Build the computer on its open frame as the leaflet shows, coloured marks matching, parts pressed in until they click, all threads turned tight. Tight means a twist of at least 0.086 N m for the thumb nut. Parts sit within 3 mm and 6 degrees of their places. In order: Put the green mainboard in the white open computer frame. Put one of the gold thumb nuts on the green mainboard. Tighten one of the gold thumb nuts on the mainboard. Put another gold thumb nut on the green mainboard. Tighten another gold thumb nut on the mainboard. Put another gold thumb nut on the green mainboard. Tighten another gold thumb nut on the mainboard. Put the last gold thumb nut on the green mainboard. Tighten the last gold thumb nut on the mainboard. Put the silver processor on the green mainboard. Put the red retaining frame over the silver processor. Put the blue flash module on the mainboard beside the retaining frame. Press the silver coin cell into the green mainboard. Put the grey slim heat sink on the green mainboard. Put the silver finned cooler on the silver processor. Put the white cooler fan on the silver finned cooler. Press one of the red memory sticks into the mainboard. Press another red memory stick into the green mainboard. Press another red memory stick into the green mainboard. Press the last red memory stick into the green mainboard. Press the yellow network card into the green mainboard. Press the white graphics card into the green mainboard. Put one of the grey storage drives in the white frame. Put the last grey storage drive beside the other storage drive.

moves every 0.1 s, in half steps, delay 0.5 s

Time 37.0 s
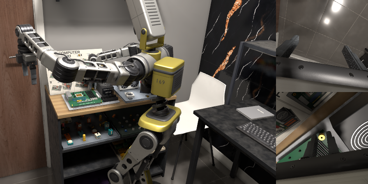C525 R433692670500600500599500513023e502620682 L382621527500600500561500421110e435589484

hold
R500500500500500500495
hold
R501500502500500500495
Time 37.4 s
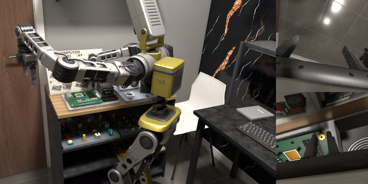C525 R433692670500600500592500540023e502620682 L382621527500600500561500421110e435589484

hold
R501500502500508500500
R501500502500544500500
R501500502500580500500
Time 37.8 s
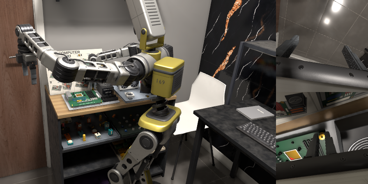C525 R432692670500600500592500540015e501620682 L382621527500600500561500421110e435589484

R501500502502596499500e500496500
R503500501502600499500
R503500501500602500500
R503500501500602500500
R503500501500600500500
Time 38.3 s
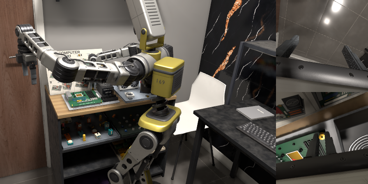C525 R432692670500600500594500533015e502620682 L382621527500600500561500421110e435589484

R503500501499600498500e497498499
R503500501499600498500
R503500501500600500500
R503500501500602500500
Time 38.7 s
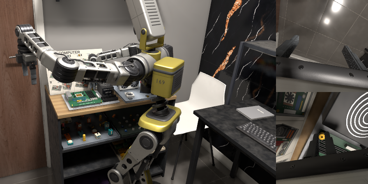C525 R432692670499600500588500453015e502620682 L382621527500600500561500421110e435589484

R503500501499602498500
R503500501499600498500e499502498
R503500501499600498500
R503500501500600500500
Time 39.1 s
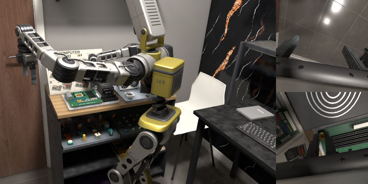C525 R432692670500600500531500405015e502621682 L382621527500600500561500421110e435589484

R503500501500602500500e501500502
R503500501500602500500
R503500501499600498500
R503500501499600498500
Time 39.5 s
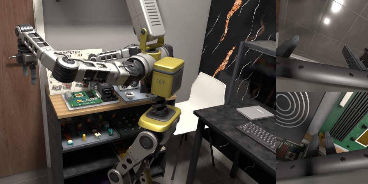C525 R432692670500600500465500406015e502622682 L382621527500600500561500421110e435589484

R503500501500600500500e500502500
R503500501500600500500
R503500501500602500500
R503500501499602498500
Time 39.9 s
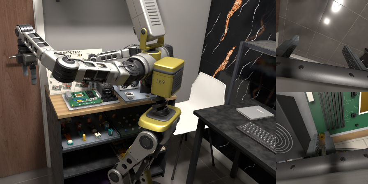C525 R432692670499600500406499466015e502623682 L382621527500600500561500421110e435589484

R503500501499594498500e500502500
R503500501502558499500
R503500501502520499500
hold
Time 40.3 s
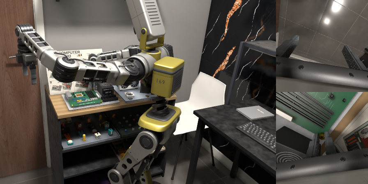C525 R432692670499600500408500540015e503624682 L382621527500600500561500421110e435589484

hold
R503500501499498498510
R503500501499498498508
R500500500
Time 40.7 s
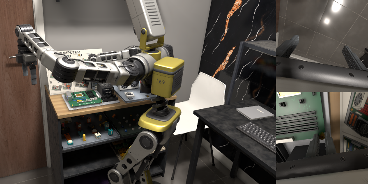C525 R432692670499600500448500585015e503625682 L382621527500600500561500421110e435589484

hold
R499500498500476500500
R499500498501432502500
R500500500501400502500
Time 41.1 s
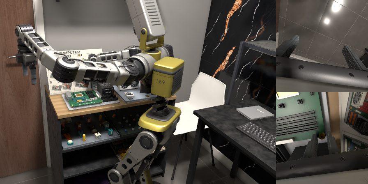C525 R433692670500600500451500587024e503625682 L382621527500600500561500421110e435589484

R500500500500392500500e498492501
R500500500500392500500
R500500500500392500500
R500500500500392500500
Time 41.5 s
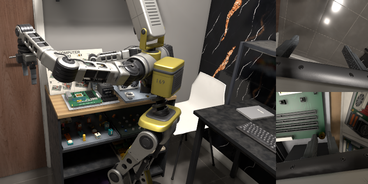C525 R433692670500600500445500584023e503625681 L382621527500600500561500421110e435589484

R500500500500392500500e494488501
R500500500500392500500
R500498500500390500500
R500500500500390500500
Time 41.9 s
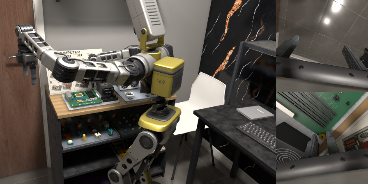C525 R433692670500600500400500510023e503624682 L382621527500600500561500421110e435589484

R500500500500392500500
R500500500502392499500e497492499
R500500500502392499500
R500500500500392500500
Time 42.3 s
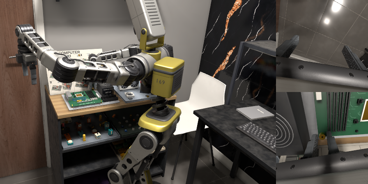C525 R433692670500600500425500433023e502622682 L382621527500600500561500421110e435589484

R500500500500392500500
R500500500500392500500e498492501
R500500500500392500500
R498500501500390500500
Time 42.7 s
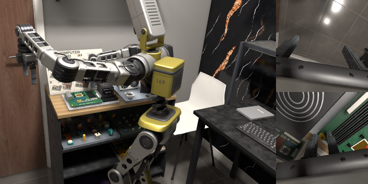C525 R433692670500600500499500400023e502622682 L382621527500600500561500421110e435589484

R500500500500390500500
R500500500500392500500e498494501
R500500500500392500500
R500500500500392500500
